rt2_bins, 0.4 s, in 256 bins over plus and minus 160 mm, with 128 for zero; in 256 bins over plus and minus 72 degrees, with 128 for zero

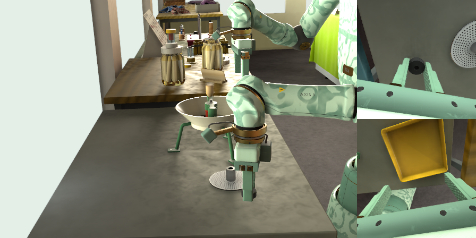R 379 -310 152, 0 0 -100, 0 -100 0, 110. L 501 310 39, 0 0 -100, -34 -94 0, 30. Base. Camera 697 1124 494, -6 -94 -32, -100 8 -5

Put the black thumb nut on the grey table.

0 128 128 128 128 128 128 0 128 128 113 128 128 128 255 128 128 128
